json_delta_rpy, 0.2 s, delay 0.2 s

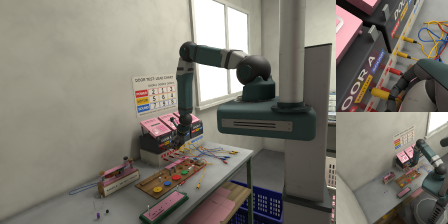R 558 -120 102, 60 44 -67, -8 -80 -59, 0, tips 17 38 106, 19 52 107, 7 44 65. Camera -76 733 527, 58 -79 -18, -81 -57 -10

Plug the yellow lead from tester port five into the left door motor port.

{"arm": {"position": {"x": 0.2, "y": -0.1, "z": 0.0}, "grip": 0.10, "thumb": {"thumb_x": 0.3, "thumb_y": -1.3, "thumb_z": -2.2}, "index": {"index_x": 0.7, "index_y": 1.0, "index_z": -0.7}, "middle": {"middle_x": 0.0, "middle_y": 0.2, "middle_z": -1.6}}}
